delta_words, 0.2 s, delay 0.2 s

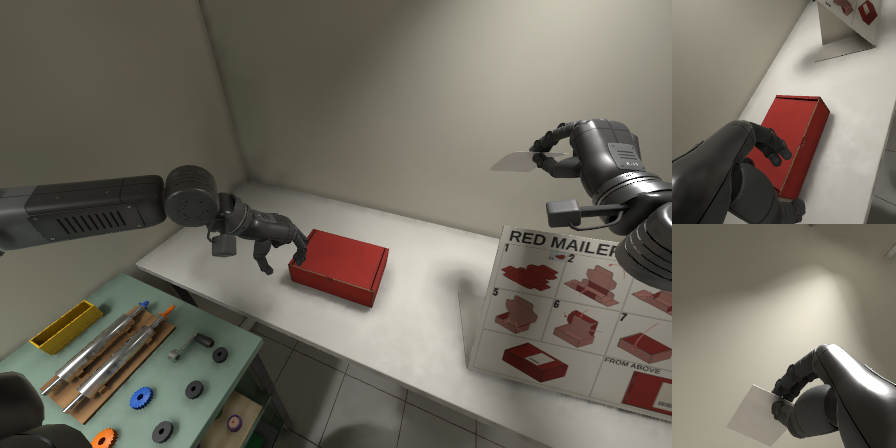R 340 188 397, 2 49 87, 12 -87 49, 0, tips 15 41 123, 23 52 125, 6 53 125, -10 43 56, -22 41 51. L -114 400 347, 0 100 0, -87 0 -49, 47, tips 15 -16 125, 24 -78 125, 6 -78 125, -10 -40 66, -21 -39 59. Base. Head 16 38. Camera 1388, -1 65 76, 100 1 0

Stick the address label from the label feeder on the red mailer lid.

R left 2 away 1 tipaway 0t501508498i499495498m499497499r500500500l500500500 L left 2 down 1 away 1 tipaway 0 open 1t500500500i500501500m500500500r500500499l500500500 B500500500
